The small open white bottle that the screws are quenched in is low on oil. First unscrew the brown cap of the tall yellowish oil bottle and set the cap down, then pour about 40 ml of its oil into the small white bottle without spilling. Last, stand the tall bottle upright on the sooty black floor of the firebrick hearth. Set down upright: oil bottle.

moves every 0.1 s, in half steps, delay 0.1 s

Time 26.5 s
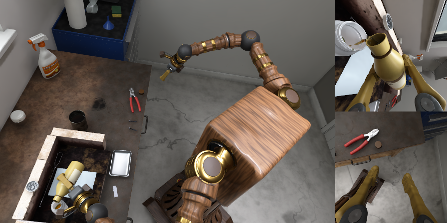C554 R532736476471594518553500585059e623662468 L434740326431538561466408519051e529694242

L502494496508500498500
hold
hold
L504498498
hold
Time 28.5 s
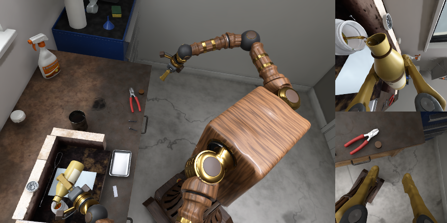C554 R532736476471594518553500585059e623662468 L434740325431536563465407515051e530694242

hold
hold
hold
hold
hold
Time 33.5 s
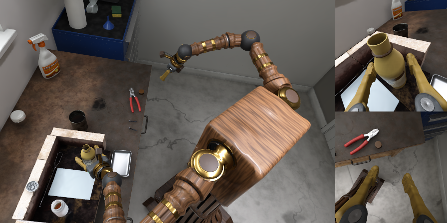C554 R532736476471594518553500585059e623662468 L448747358440543568575501566074e504683257

L551464443500500500509
L557456437
L558444433502500500514
L560438433
L558436433500500502510
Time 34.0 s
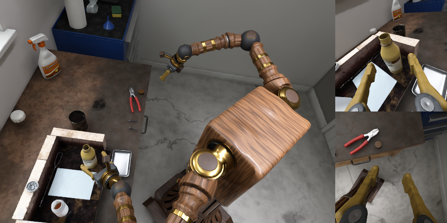C554 R532736476471594518553500585059e623662468 L458739347440543567575500566087e519680246

L551444443500500502500
L540456454
L524472471
hold
hold
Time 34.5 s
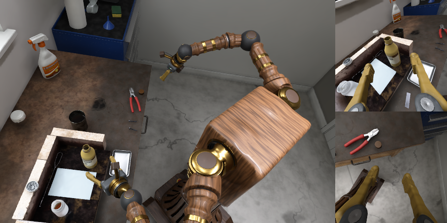C554 R532736476471594518553500585059e623662468 L467729338440543567575501566089e536672238

hold
hold
hold
hold
L502500492
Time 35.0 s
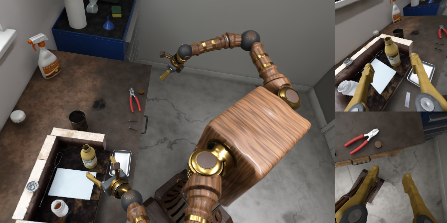C554 R532736476471594518553500585059e623662468 L467729337440543567575501566089e537672238

hold
hold
hold
hold
hold
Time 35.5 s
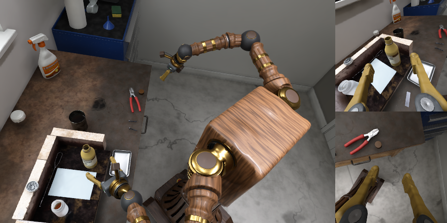C554 R532736476471594518553500585059e623662468 L467729337440543567575501566089e538672238

hold
hold
hold
hold
hold
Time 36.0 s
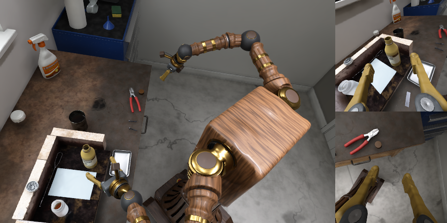C554 R532736476471594518553500585059e623662468 L467729337440543567575501566089e538672238

hold
hold
hold
hold
hold
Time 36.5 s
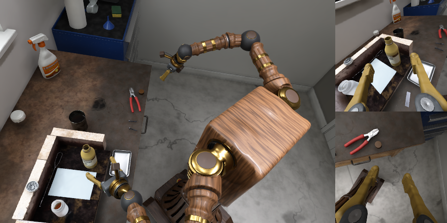C554 R532736476471594518553500585059e623662468 L467729337440543567575501566089e538672238

hold
hold
hold
hold
hold
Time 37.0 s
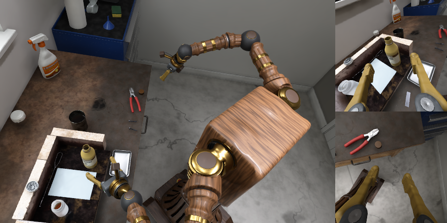C554 R532736476471594518553500585059e623662468 L467729337440543567575501566089e538672238

done
